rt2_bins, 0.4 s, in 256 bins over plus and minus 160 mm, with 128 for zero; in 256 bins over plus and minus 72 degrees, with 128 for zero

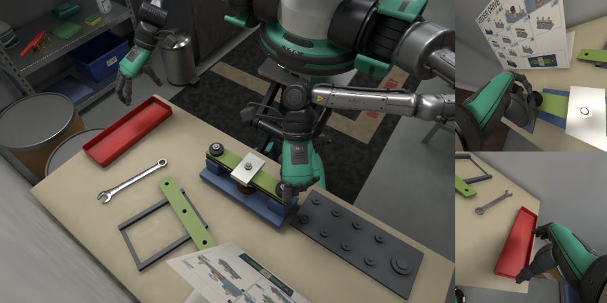R 403 -341 956, 0 1 -100, 98 -19 0, 96, tips 15 -12 123, 21 106 124, 4 106 125, -13 107 122, -28 104 102. L 442 180 954, 0 -1 -100, -77 -64 1, 5, tips 18 -33 106, 21 -59 109, 6 -45 63, -10 -43 56, -22 -42 51. Base. Camera 772 282 1542, -46 -38 -80, -60 80 -3

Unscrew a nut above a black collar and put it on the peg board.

0 128 128 128 128 128 128 0 128 128 128 128 128 128 128 128 128 128 128 128 128 128 128 126 127 128 128 128 180 255 128 128 128 128 128 128 128 128 128 128 128 128 128 128 128 128 128 128
